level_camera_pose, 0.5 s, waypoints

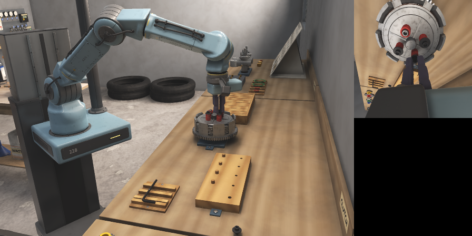R 113 346 987, 0 100 1, 94 0 35, 9. Base. Camera 460, -2 35 94, 100 5 0
R528586497500600501594500535009 B500500500

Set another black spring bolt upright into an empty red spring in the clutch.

R529586498501600500579500438000
